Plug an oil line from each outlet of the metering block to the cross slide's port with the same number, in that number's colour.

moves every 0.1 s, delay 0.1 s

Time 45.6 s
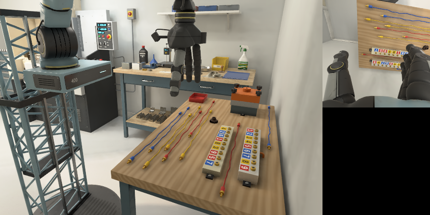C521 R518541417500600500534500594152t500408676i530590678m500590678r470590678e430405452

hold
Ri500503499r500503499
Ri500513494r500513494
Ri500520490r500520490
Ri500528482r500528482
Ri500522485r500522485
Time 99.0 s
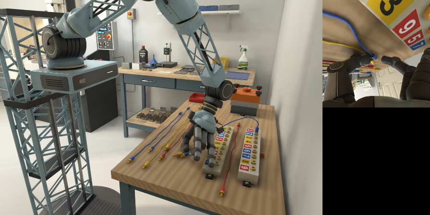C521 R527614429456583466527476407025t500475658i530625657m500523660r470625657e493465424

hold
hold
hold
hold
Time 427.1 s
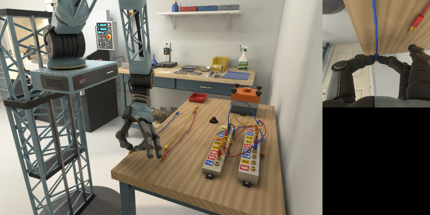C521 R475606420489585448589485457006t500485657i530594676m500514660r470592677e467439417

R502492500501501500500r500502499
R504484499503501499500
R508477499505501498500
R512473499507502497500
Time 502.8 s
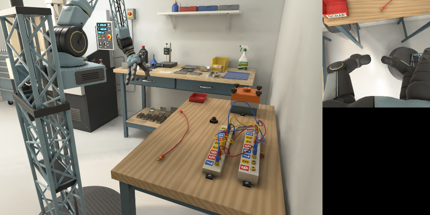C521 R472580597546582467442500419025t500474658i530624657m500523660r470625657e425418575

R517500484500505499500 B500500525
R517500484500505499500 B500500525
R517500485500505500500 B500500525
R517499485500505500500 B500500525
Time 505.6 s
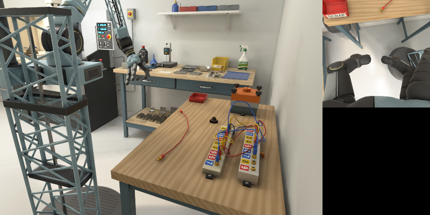C521 R471580597547582467442500419025t500474658i530624657m500523660r470625657e412418581

R513500489500503500500 B500500517
R512500489500503500500 B500500517
R511500489500503500500 B500500517
R512500490500504500500 B500500516
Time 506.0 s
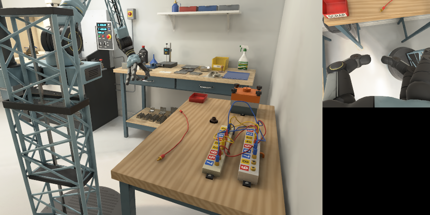C521 R471580597547582467442500419025t500474658i530624657m500523660r470625657e411418582

R512500490500504500500 B500500515
R512500490500503500500 B500500515
R511499490500503500500 B500500515
R510499491500503500500 B500500515
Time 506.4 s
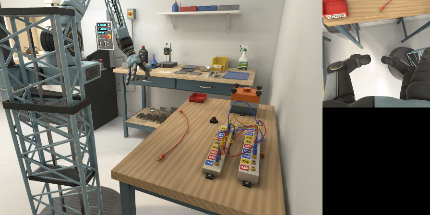C521 R472580597546582467441500419025t500474658i530624657m500523660r470625657e410418582

R510500492500503499500 B500500514
R511500491500503499500 B500500514
R510500491500502500500 B500500513
R509500491500502500500 B500500513
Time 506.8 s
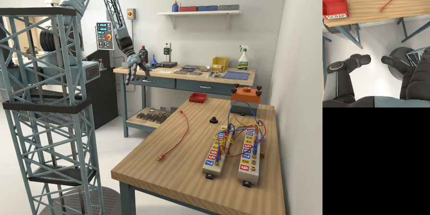C521 R472580597547582467441500419025t500474658i530624657m500523660r470625657e409418583

R509500492500503500500 B500500512
R509500493500503500500 B500500512
R510500492500502500500 B500500511
R509500492500502500500 B500500511
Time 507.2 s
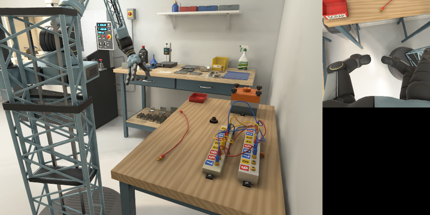C521 R472580597546582467441500419025t500474658i530624657m500523660r470625657e408418583

R507500493500502500500 B500500510
R507500494500502500500 B500500510
R507500494500502500500 B500500509
R507499494500502500500 B500500509
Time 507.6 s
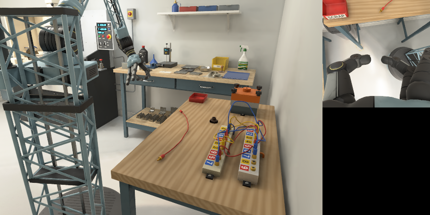C521 R472580597546582467441500419025t500474658i530624657m500523660r470625657e408419583

R507499494500502500500 B500500508
R506500495500502500500 B500500508
R506500495 B500500507
R505500495500501500500 B500500507
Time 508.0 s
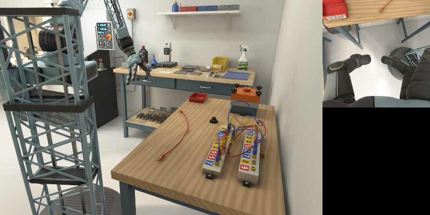C521 R473580597546582466441500419025t500474658i530624657m500523660r470625657e408419583

R505500495500502500500 B500500506
R505500496 B500500506
R505500497500501500500 B500500505
R504500497500501500500 B500500505
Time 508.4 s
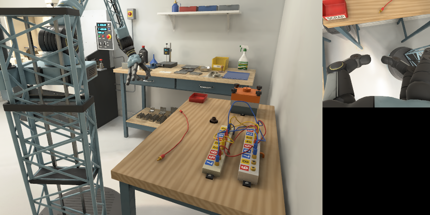C521 R473580596546582466441500419025t500474658i530624657m500523660r470625657e407419583

R503500496500501500500 B500500504
R503500496500501500500 B500500504
R503500497500501500500 B500500503
R503500498500501500500 B500500503
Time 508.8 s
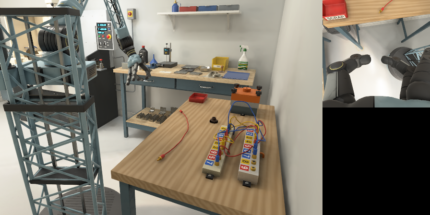C521 R473580596546582466441500420025t500474658i530624657m500523660r470625657e407419583

R502500499
R502500499 B500500501
R502499498500501500500
hold
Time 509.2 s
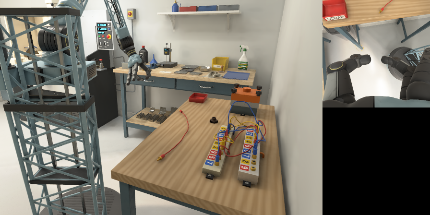C521 R474580596546582466440500420025t500474658i530624657m500523660r470625657e408419583

R501500499
hold
hold
hold
B503500500
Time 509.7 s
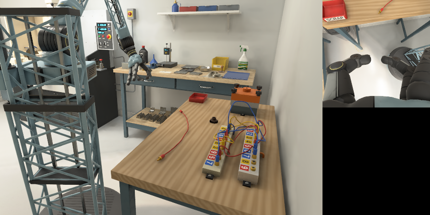C521 R474580595546582466440500420025t500474658i530624657m500523660r470625657e408419583

B508500500
B515500500
B523500500
B530500500
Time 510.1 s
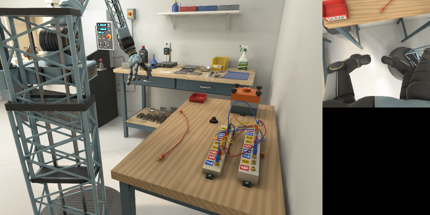C521 R474580598546582466440500420025t500474658i530624657m500523660r470625657e408419587

B536500500
B542500500
B548500501
B553500501
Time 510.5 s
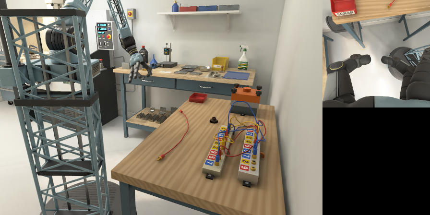C521 R475580614546582466440500420025t500474658i530624657m500523660r470625657e408419602

B558500500
B562500500
B566500500
B569500500
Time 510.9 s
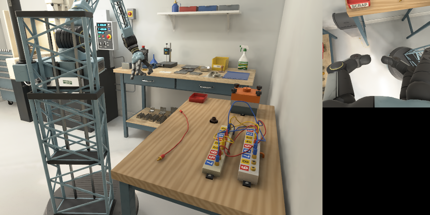C521 R475580638546582466440500420025t500474658i530624657m500523660r470625657e409419627

B570500500
B572500501
B573500501
B573500500
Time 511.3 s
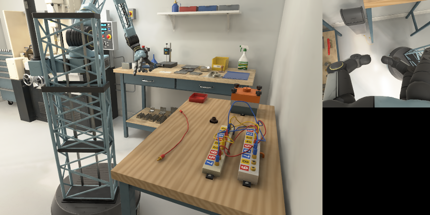C521 R475580673546582466440500420025t500474658i530624657m500523660r470625657e409419665

B572500500
B570500500
B568500501
B565500501
